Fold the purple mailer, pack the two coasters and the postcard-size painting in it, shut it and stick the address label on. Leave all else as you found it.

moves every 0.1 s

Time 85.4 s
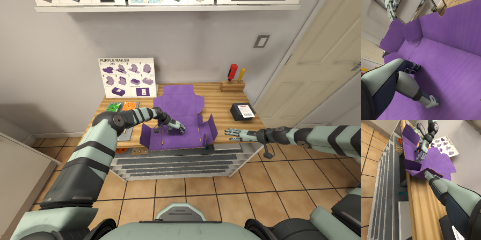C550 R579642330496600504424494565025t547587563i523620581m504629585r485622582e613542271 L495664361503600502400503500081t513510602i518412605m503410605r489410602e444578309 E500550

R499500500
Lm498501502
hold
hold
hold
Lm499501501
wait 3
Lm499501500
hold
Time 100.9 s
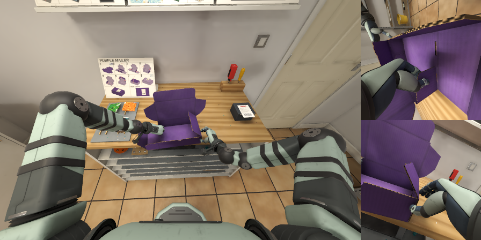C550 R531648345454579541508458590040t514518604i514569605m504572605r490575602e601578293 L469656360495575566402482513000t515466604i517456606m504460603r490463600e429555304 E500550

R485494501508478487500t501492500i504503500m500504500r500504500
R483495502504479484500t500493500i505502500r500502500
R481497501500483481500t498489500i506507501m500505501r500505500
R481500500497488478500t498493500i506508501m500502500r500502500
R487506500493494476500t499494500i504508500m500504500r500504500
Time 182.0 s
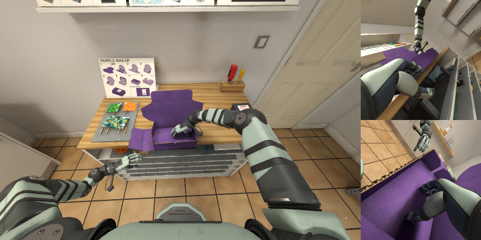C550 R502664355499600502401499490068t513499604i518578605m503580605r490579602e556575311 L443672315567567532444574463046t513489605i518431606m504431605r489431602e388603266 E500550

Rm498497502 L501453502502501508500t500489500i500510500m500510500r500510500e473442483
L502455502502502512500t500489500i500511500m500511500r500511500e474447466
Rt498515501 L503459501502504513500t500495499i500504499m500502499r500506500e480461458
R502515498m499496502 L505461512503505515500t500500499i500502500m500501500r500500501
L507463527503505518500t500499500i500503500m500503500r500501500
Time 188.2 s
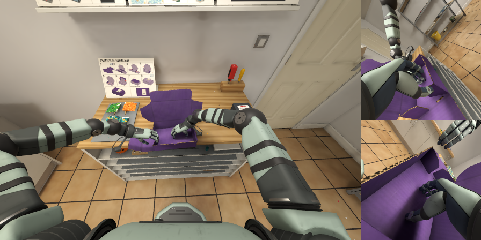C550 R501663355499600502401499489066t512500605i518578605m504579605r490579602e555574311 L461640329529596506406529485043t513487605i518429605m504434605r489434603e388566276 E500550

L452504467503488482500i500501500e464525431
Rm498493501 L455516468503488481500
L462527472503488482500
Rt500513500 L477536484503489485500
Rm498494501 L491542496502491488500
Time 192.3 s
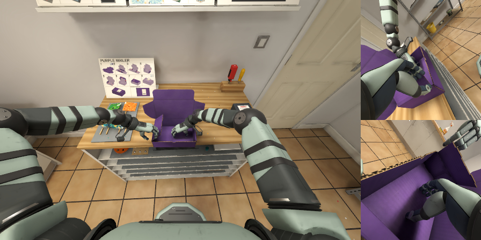C550 R502664355499600503400499490063t512502605i518578605m504577605r490579602e556574310 L464640337509599493402507480032t513482604i518437605m503438604r490435602e402553288 E500550

Rm501502501 L515511506496503507500m500495502
Rt502505500 L507513503
L502509502m500496501
Rm501502501 Lm500496501
Rt503504500
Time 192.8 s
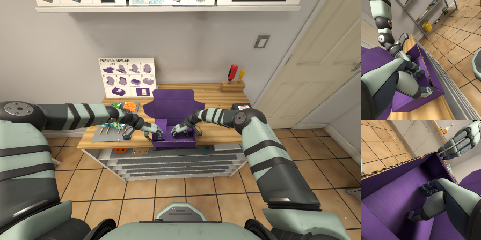C550 R502664355499600503400500490063t512502604i518578605m504578605r490579602e556574310 L466644338505599491402503481037t513486604i518436605m504435605r490435602e408554294 E500550

Rm501503501
Rt503504501 L501500500
L501495500
R503515494498500499500m500503501 L500490502500501500500m499498500
Rt503505501m500504501 L498494512503505499500
L495500523506509499500m499499500
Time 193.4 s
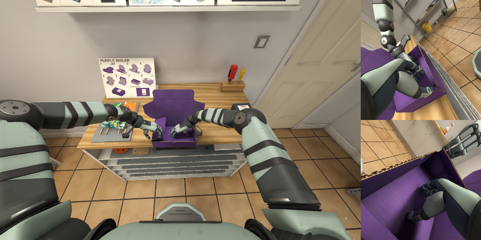C550 R502664355500600503400500490063t512502605i518578605m504578605r490579602e556574310 L466641340506600493401504484038t513486604i518436605m503434605r490435602e409553293 E500550

Rt504504501 L494503527507511499500
L494504526507510499500m500500501
Rm500505502 L498507517504506499500m500501500
L501509509501502499500
L500511508500500494500
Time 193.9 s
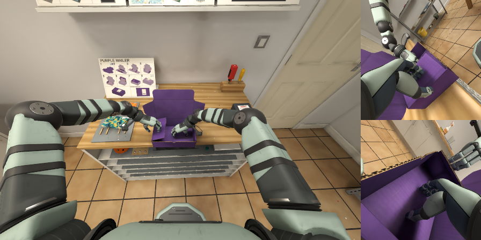C550 R502664355500600503400500490063t512502605i518578605m504578605r490579602e556574310 L464644350507600500400507499037t513486604i518436605m503436605r490435602e414558298 E500550

Rt504503500 L498513509501500491500m501500500
R503516494t505502500m500505501 L498512505503500498500
L501509499504499507500
Rt505502500m500506501 L505508495505499511500
L505508494505499511500
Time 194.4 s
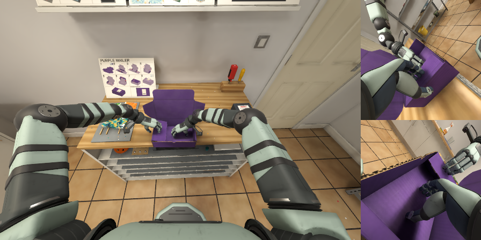C550 R502664355499600503401499490063t512502604i518578605m504578605r490579602e556574310 L464649352506600506400506499037t513486604i518436605m504435605r490435602e414560299 E500550

L502505496503500507500
Rt505501501m500506501 Li500500501
Lm499500501
hold
Lm500501500
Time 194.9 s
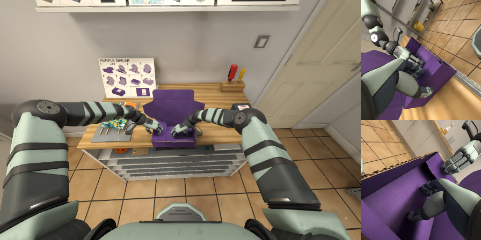C550 R502664355499600503401500490063t512503605i518578605m504578605r490579602e556574310 L464650351500600509400500499038t513486604i517435606m503435606r490435602e416557299 E500550

L500505500503499501500t500498500i501504499m500503499r500503500e496504499
R503516494498500499500 L500514503511499501500t500495500i500507499m500506499r500505500
Rm500507501 L499522505517500501500i500506500m500505500r500506500
R503516494497500499500t505500501m500507502 L497523507516500502500t500496500i500499500m500502500r500506500
L496520509512499503500t500496500i500498500m500498500r500506500
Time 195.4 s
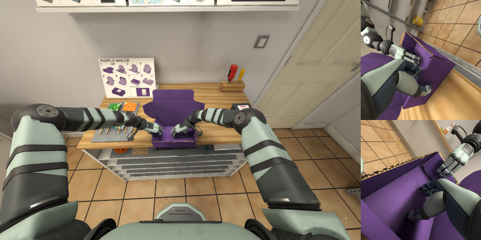C550 R502664356500600503401500490063t512503605i518578605m503578605r490579602e555574310 L464655353499596526400499499029t513482604i518439605m503440605r490440602e413561299 E500550

Rt505499500 L496518509510498503500r500506500
R503516494t505499500 L496516508508498503500t500496500r500501500
Rt505498500m500508501 L497509505504499502500t500496500
R503516494498500498500 L496504502t500496500r500501499
Rt505497500 L496503501t500497500
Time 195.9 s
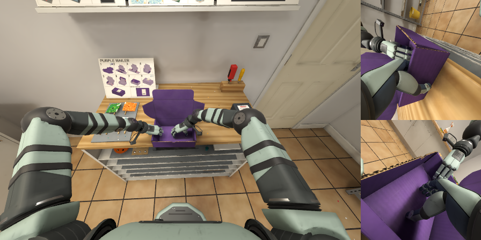C550 R501664355500600503401500490063t512503605i518578605m503578605r490579602e555574310 L463661356495592539400495497027t513476604i518436605m503437605r489441603e413564300 E500550

Rm500508501 L496502501t500497500i500501500
Rt505496499 L495502501500500498500t500497500i500501500r500501500
Rm500509501 L495501501500501495500t500499500i500502500
Rt505495499 L495500501500502495500t501486495i500511498m500505499r500504499
L496500501500502496500t503473488i499518496m500510498r501506498
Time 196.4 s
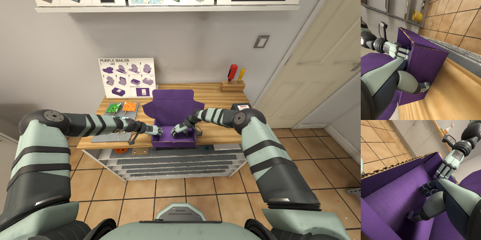C550 R501664355499600503401500489063t512502604i518578605m503578605r490579602e555574310 L462661356500592540400501500024t513472604i518435605m503437605r489440603e411566298 E500550

Rt505495500 Lt504468483i499522494m501512496r501507498
L497499501t504471484
Rm500510501 L498499501t504471484i500522494m501512496
Lr500506498
Rt505496500m499511501 Lm500508498r500505499
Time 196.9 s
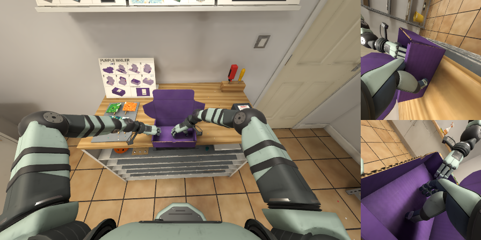C550 R502664355499600503401500489064t513501604i518578605m504577605r490579602e556574310 L461662356502592540400502500004t514463601i518447603m504446603r490445601e411566298 E500550

L504497500500500499500t503476486i499513496m500506499
Rm499512501 Lt503475486r500502500
Rm499513501 L503496500t503474485i500513495m500506498r500503500
Lt503473485i500514495m500507498
Li500515494m500508497r500504499
Rm499514501 L504497500500500499500t503473484r500504499
hold
Ri499500500m499514501 Lr500505499
Rm499515501
L504498500t503476486i499513495
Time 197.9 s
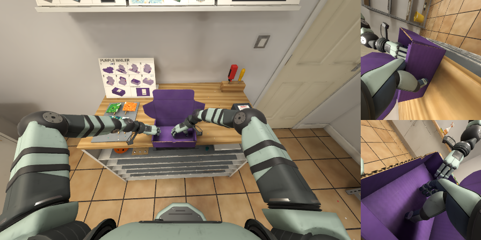C550 R502664355499600503401500489065t513501604i517579605m503577605r490579602e556574310 L461662356502592539400502500004t513463602i518447604m504447604r489447602e411566298 E500550

Rm499515501 L504503499502500501500t502480490i499510497m500506498
Ri501500500m499515501 L503508498504499503500t501483492i499508498m500505498
Rm499515501 L503510498t501485493i500506498m500504498r501504499
Rm500515501 L502512499t501486494i500505499m500503499r501503499
L502515499t502487495i500504499
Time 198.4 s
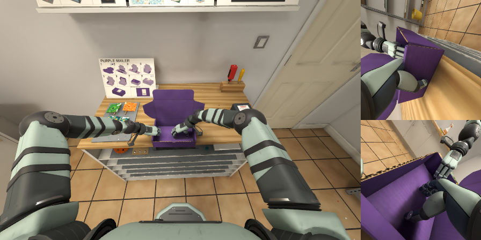C550 R502664356499600503401499490066t514500604i518579605m502579605r490579602e556575311 L461663357499590544400500499005t512465603i517448604m503448603r490448602e411567299 E500550

Rt503498500 L501515499t503485493i500505498m500501500
Rt502498500 L501515499t503485494r500501500
Rm501514500 Lt503485494i500504499
Rt501498500 Lt504486494i500503499
Lr500502500
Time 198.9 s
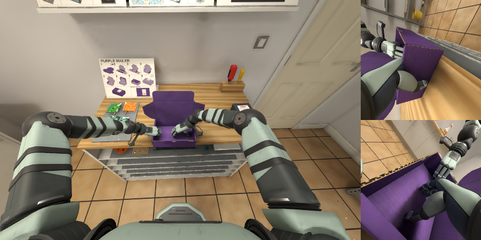C550 R502664356499600503401499490067t514500605i518579605m503579605r490579602e556575311 L462663357500590543400500498005t511466603i517449604m503448603r490448602e411568300 E500550

Rm502514500
Rt500498500
Rm502513500 Lt504486495r500502499
L500510499t505480491i500507498m500503500r500503499
R501516495497499498500t499498500 L500503499t506470483i500513495m500506498r500504498
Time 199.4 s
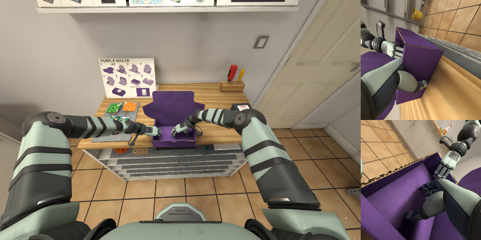C550 R502664356499600503400499490067t514500605i518579605m503579605r490579602e556575311 L462663357500590543400500499005t511466603i517449603m503448604r489449602e411567300 E500550

R501516495497499499500 L501498499t504481491i500508497m500504498r500503499
Rt498499500 L501498500t500498499i500501499m500500499r500501500
Rt497503500i500498500m500504500 Lt500502500i499500500m500499500r501500500
Rt498512501i499493501m499497500 Lt500502500i500499500m500499500r500499500
Rt499521500i499488501m500493500 L501499500t500501500i500499500m500499500
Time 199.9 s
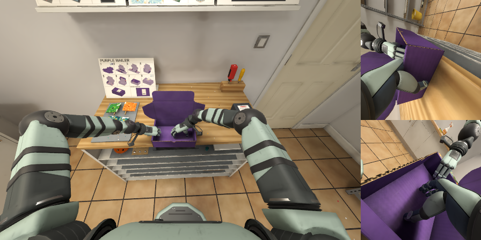C550 R502664355499600502400499490068t515498605i518577605m503582605r490579602e556575310 L462663356499591542400500499008t511468603i517448604m503447604r490448602e411566298 E500550

Rt499523500m500492500 Lt500501500i500499500m500498500r500498500
R504515495499500499500t499521500i500491500m500493500 Lt500504500i500496500m500496500r500496500
Rt499518500i500492500 Lt501510501i500494501m500495501r500494500
Rt500514500i501494500m500498500 Lt501510501i500493501
Rt500511501i501496501 Lt501507501
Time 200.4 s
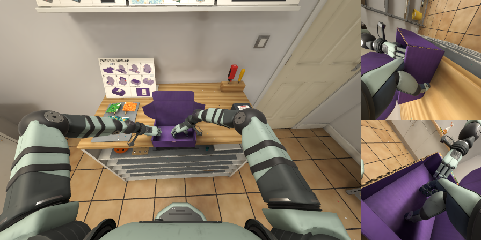C550 R502664355499600502401500490064t513500605i517577605m503577604r490579602e556574310 L462662356500590543400500499022t511476604i517441605m503442604r489442602e411566298 E500550

Rt499508501i501498501m500500501 L501495498i500498501
Rt499506501i501499501 L501479493t501502500i500501500e491485492
Rt499505500 L502466489m500500501
Rt499504500i501500500m500501500 L502462488
Rt499503500 L498468488496496497500
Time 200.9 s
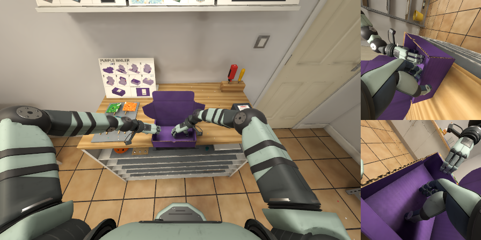C550 R502664355499600502400499490064t514500604i517577606m503577605r490579602e556575310 L462650352499590543400500499026t512480604i517441605m503441605r489441602e407556293 E500550

Ri501501500 L490483488488488491500
Rt499502501 L482495487482482487500
L480498488480479485500
Rt499502500 L482496488479479484500
L485495488479479484500
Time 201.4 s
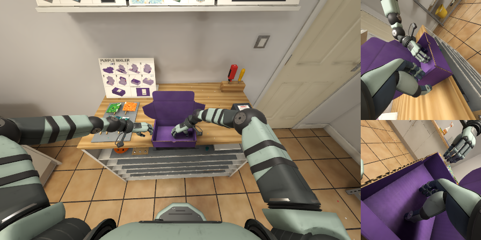C550 R502664355499600502400499490065t514499605i517576606m503577605r490579602e556574310 L454644344513598516408518465027t512480604i517441605m503441606r489441602e396557283 E500550

Rt499502500 L487493489479479485500
L488490489479479485500
L489488490480479485500
L490487492480479484500
L491485494480479484500
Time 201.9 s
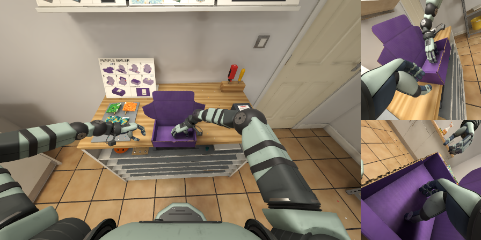C550 R502664355499600502400499490065t513499604i517576606m503577605r490579602e556575310 L449639337537592491433520428027t512480604i517441605m503441606r489441602e386561272 E500550

L491483496479479485500
L491482497479480485500
L491480499479479484500
L493482501483482487500
L497491501491491493500
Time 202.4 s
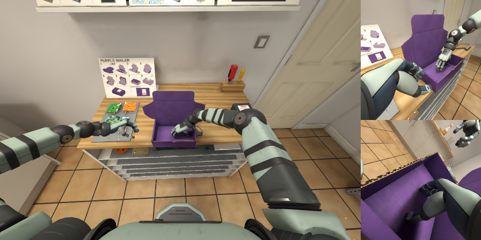C550 R502664355499600502400499490065t513499604i517576606m503577605r490579602e556575310 L444628335570569481474500404027t512480604i517441605m503441606r489441602e381565261 E500550

L500498501497498498500
hold
hold
Lt502499500i501499501
Lt520490499i501490501m500492502r500497500
Lt538474490i502467496m500470502r499485502
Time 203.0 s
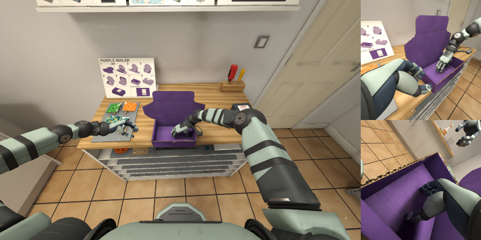C550 R502664355499600502400499490065t513499604i517576606m503577605r490579602e556575310 L444627335572567481475498403027t518478605i518438606m503440606r489440602e380565260 E500550

Lt541458476i504449483m500445492r497460496
Lt523449465i504454479m501446484r496448484
Lt499455465i503471481m501461479r497459482
Lt488471477i501489490r499476484
Lt490488491i501495494r500490491
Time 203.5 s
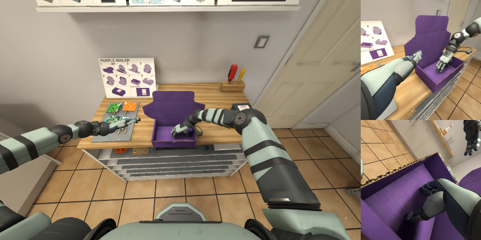C550 R502664355499600502400499490065t513499604i517576606m503577605r490579602e556575310 L444627336572567481475498403029t556421567i522383585m504377591r485386589e380565260 E500550

Lt495495497m500496496r500495495
L499500504501498495500t497498499i500498498
L494500514505493482500t498499500
L493502523508489473500
L501505526509489471500
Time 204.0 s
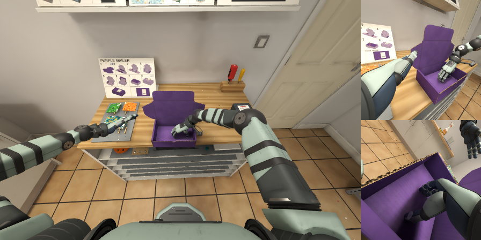C550 R502664355499600502400499490065t513499604i517576605m503577605r490579602e556575310 L443627342586550492485510402025t547413562i522379581m504371585r485379582e380571262 E500550

L513506528508490473500
L520505529506492478500
L523504530505494483500
L523503530503496490500
L522502527
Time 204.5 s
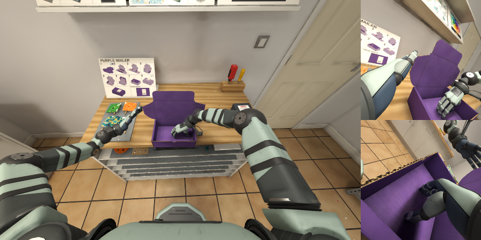C550 R502664355499600502400499490065t514499604i517576606m503577605r490579602e556575310 L452628357598516507503523403025t547413562i522379581m504371586r485378582e391588278 E500550

L517500502
L511499473500498500500
L512499464500497500500
L517499469500498500500
L522500476500499500500i501501501
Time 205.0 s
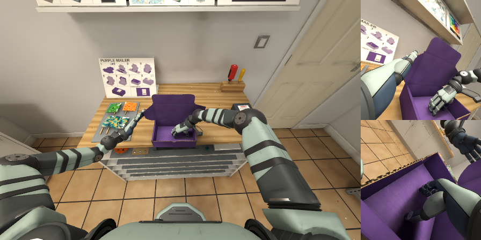C550 R502664355499600502400499490065t513499604i517576606m503577605r490579602e557575310 L460627348598515511507522403026t547413562i521378580m504371586r485378582e388586275 E500550

L526500480500499500500
L526500487500499500500i502502502
L526500494500499500500
L526500501i503503504
L523500505500500501500m501502502
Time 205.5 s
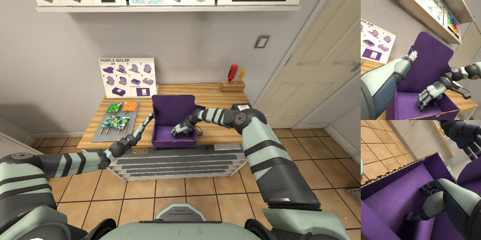C550 R502664355499600502400499490065t514499604i517576606m503577605r490579602e557575310 L473627343598515514510522403027t547413562i523379581m503368582r485378582e390587278 E500550

L505500502
L484500498500502500500i500501500m501505505
L470501504500503500500i499499499m501504505
L465501514501504501500
L472500514506507509500i499499499m500500501
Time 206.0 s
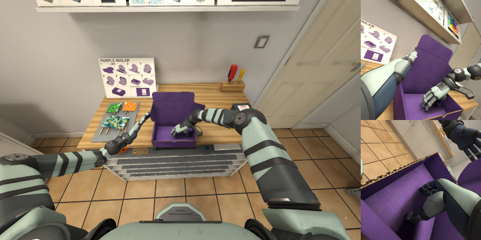C550 R502664355499600502400499490065t513499604i517576606m503578605r490579602e556575310 L464627345598515511507523403025t547413562i523379581m504372587r485378582e388585276 E500550

L482499508513511517500m500499499
L488498504516513521500
L489498503516514522500
L490498503516514521500
L490498503516514522500
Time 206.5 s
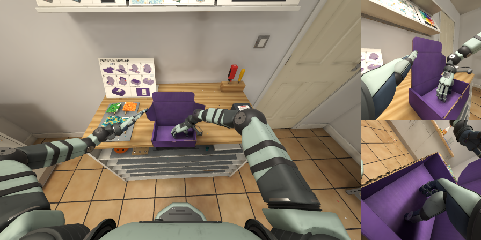C550 R502664355499600502400499490065t513499604i517576606m503577605r490579602e556575310 L455628347587549498472545415025t547413562i522379581m504371586r485378582e388577277 E500550

L490499502516514522500
L492501502517514522500
L498505501516514521500
L505508500516514521500
L511509499516514522500
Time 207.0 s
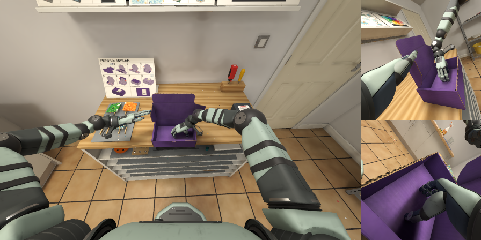C550 R502664355499600502400499490065t514499604i517576606m503577605r490579602e556575310 L452630348560580499434548442026t547413562i522379581m503370584r485378582e392564281 E500550

L514508499516513523500e518472513
L515507499516514522500
L515507498516514522500m501502502
L515507498517514522500m500501500
L514508498516513521500
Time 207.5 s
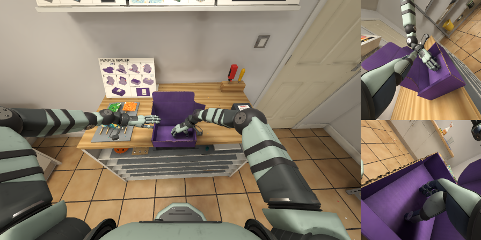C550 R502664355499600502400499490065t514499604i517576606m503577605r490579602e556574310 L457635347524596516407527476025t547413562i522379581m504372586r485379582e404548288 E500550

L509505499510508514500m500499499
L503502500503503505500
hold
hold
hold
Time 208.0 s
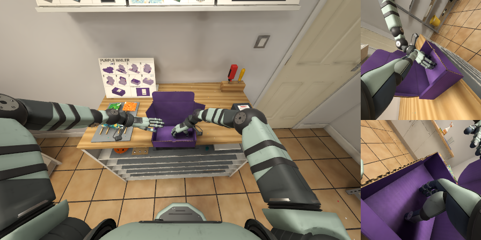C550 R502664355499600502400499490065t514499604i517576606m503578605r490579602e556574310 L459636347513596523403517485025t547413562i522379581m504371585r485379582e409544290 E500550

Lt507505503i499503504m500502502
Lt518525516i498512512m500510509r501504504
Lt513550531i496522518m499520515r502513511
Lt487571538i496523516m499531516r503522516
Lt455574528i497520512m500529511r503523514
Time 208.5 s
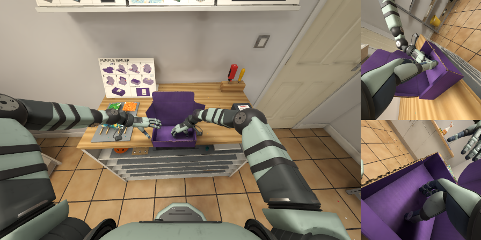C550 R502664355499600502400499490065t514499604i517576606m503578605r490579602e556574310 L459636347513596523403517485057t556469598i518402600m503397602r488395596e409544290 E500550

Lt453553512i499512506m500519505
Lt471529500r501511504
Lt490513497r501506502
Lt494505498
hold
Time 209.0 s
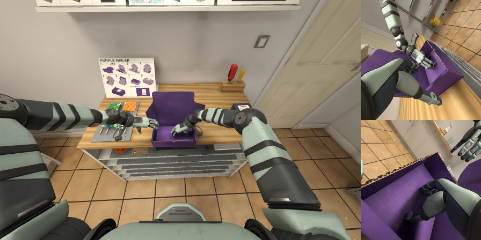C550 R502664355499600502400499490065t514499604i517576606m503578605r490579602e556574310 L459636347513596523403517485081t515510603i518411604m503410605r490410602e409544290 E500550

hold
hold
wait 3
R503506496 Lt500493502i500505501m500502500r500502500
R503496496 Lt500489502i500508501m500505500r500505500
R502487496i501501500 Lt500486501i500510501m500508500r500509500
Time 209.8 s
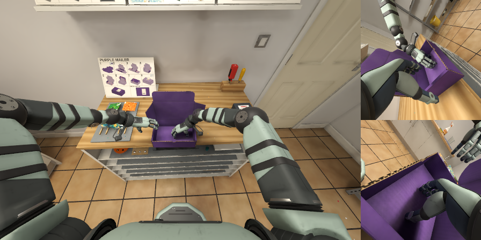C550 R503662353500600500401500490064t513501605i518578606m503578605r490579602e557573308 L459636346513596523403517485075t513503605i518417605m503413605r490414602e409544288 E500550

R501477498t500503500i500496500r500492500e506484499 L501499498500500501500t500487500i500510500m500510500r500510500
R502463499503501501500t500507501i500493500m500498501e510473497 L504502500499503503500t500489500i500511500m500511500r500511500
R505454501505503501500t500501500i500501500r500501500e513465495 L507507505498505506500t500490500i500511500m500511500r500511500
R519462500506504501500t500502500i500499500m500495501r500501500e522467492 L508511508497506508500t500489500i500511500m500511500r500511500
R535477497506504501500t500504500i500497500m500493500r500498500 L508512509496506508500t500494500i500511500m500511500r500511500
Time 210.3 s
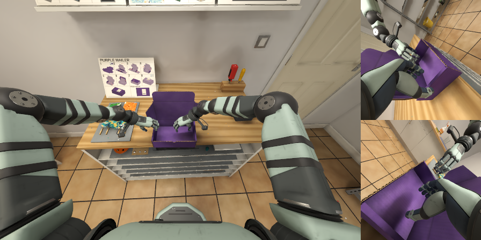C550 R508644354499600508400499494057t513505605i518575606m503574606r490575602e565557306 L461640349506598519401508492041t513486605i518434605m503430605r490431602e415545293 E500550

R546490494506504501500t500508500i500492500m500490500r500492500 L507511509496506507500t500496500i500505500m500511500r500511500
R548501491506503501500t500509500i500490500m500489500r500489500 L507512507498506507500t500497500i500505500m500505500r500505500
R531513492509502500500t500509500i500489500m500489500r500489500 L504518503504504505500i500503500m500505500r500505500
R510523496512501500500t500509500i500495500m500494500r500495500 L501524500510501502500t500497500m500504500
R500527501513500500500t500503499i500495499m500496499r500495500 L498527501513500500500i500502500m500502500
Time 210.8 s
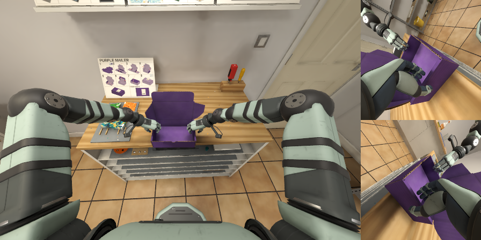C550 R523650352498597525400498499031t513517605i518562606m503560606r490563603e577552302 L462650352499597524400499499029t513482605i518441605m503440605r490440602e421549298 E500550

R499528504513500500500t500503499 L497528504513500500500t500499500i500501500m500501500
R500527508513500500500t500503499i500496499m500497499 L499527508513500500500t500498500i500502500m500501500
R501523510512500500500t500509498i500494499m500497499 L500523510513500500500t500499500i500499500
R501514506508500500500t500501500i500500501m500500501 L500513506508500500500i500499500
Rt500502500i500500501m500500501 L500503500i500499500
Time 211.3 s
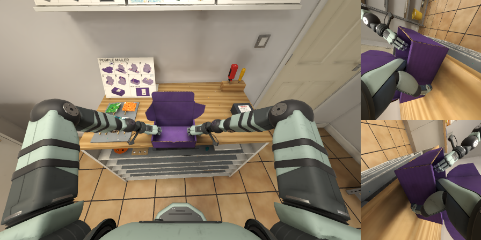C550 R523661356498590543400499498023t513522604i518557605m503558605r490560603e577562304 L462661356499591542400500499027t513480605i518441605m503441605r490441602e421559301 E500550

Rt500497501i500502501m500501501
Rt500499501i500498500m500498500r500497500 L500499498t500498500i500502500m500502500r500501500
Rt500502501i500495500m500495500r500494500 Lt500495500i500505500m500505500r500505500
Rt500504501i500494500m500494500 Li500505500
Rt500505500i500494500m500494500r500494500 Lt500495500i500505500m500505500r500505500
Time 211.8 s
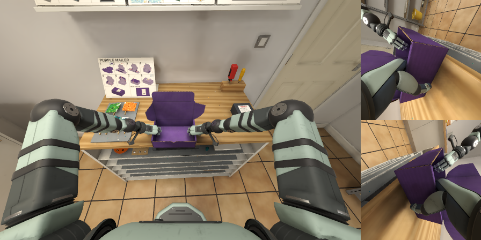C550 R523661357498590543400499498017t513523605i518553606m503553606r490554603e577562305 L462661356499591542400500499018t513476605i518445605m504446605r490445602e421559301 E500550

Rt500506500i500494500m500494500r500494500 Lt500496500i500505500m500505500r500505500
Rt500506500i500494500m500494500r500494500 Lt499495500i500505500m500505500r500505500
Rt500506500i500494500m500494500r500494500 Lt499495500i500505500m500505500r500505500
Rt500506499i500499499m500499499r500494499 Lt500495500i500501500m500500499r500505500
Ri500496498m500498498r500498499 Lt500495500r500501500
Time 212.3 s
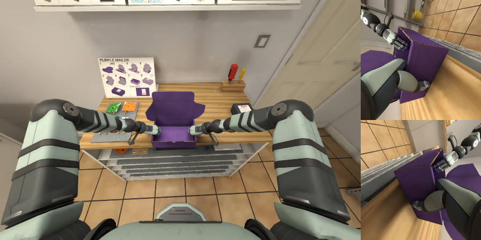C550 R523661356498590543400499498007t513529605i518548606m503548606r489548603e577562305 L462661356499591542400500499008t512470605i518450606m503450605r490451603e421559301 E500550

Rt501510496i499494497m500496497r500497499 Lt500497499i500504499m500502499r500501500
Rt501515495i499490497m500494498r501496498 Lt501492497i500507498m500505499r500503499
Rt501515494 Lt501487495i499510497m500506499
Rm501495498 Lt502487495r500504498
Rr500497499 Lt501486495i499509497m500505498
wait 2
R500497498t503523490i499486494m500493497r501495498 L500498499t503478490i500514494m501508497r501504499
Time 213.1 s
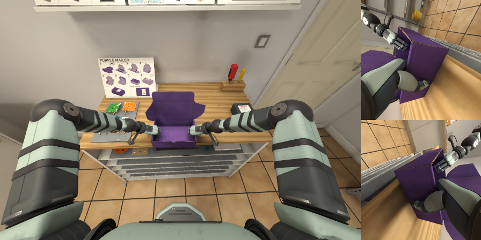C550 R523661356498590543400499498005t513530604i518547606m504548606r489548603e577562305 L462661356499591542400500499005t512469604i517452606m503451605r489451602e421559301 E500550

R500494497t505533481i499480489m500489494r501493497 L499495499t505467481i499521490m501511495r501505498
R500485498t505534480i499479489e504491497 L500486499t505466480r501506498
R500479499t505535480i499479489m501489494e505488496 L500480498i498521489m500512494
R500484498 L500484498
hold
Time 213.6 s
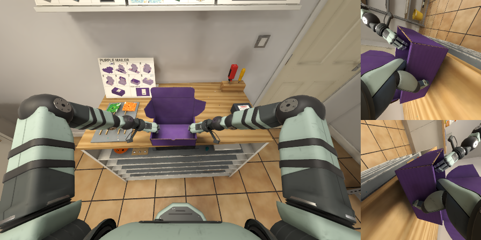C550 R523654356498590543400499498003t513531604i517546605m502547605r489547602e578557304 L462655356499591542400500499003t512468604i518452605m502452605r490452602e421554300 E500550

hold
hold
B503501501
B510505502
B521509504
